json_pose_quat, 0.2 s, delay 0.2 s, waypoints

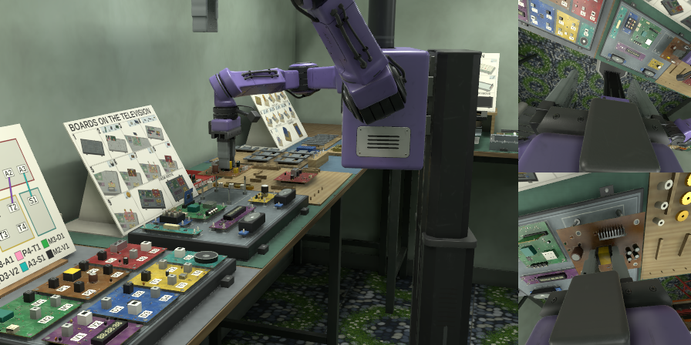R 436 -200 929, -1 -1 -100, -22 -98 1, 27. L 408 196 1287, 0 0 -100, 0 -100 0, 94. Base. Camera 133 1513 1275, 12 -97 -21, -99 -13 1
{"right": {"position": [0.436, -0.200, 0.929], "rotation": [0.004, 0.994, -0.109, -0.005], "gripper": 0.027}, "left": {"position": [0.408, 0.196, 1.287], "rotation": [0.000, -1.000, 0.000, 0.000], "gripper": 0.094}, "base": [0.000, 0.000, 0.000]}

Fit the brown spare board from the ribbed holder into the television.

{"right": {"position": [0.445, -0.185, 0.920], "rotation": [0.000, 0.994, -0.108, -0.002], "gripper": 0.000}, "left": {"position": [0.406, 0.196, 1.286]}}
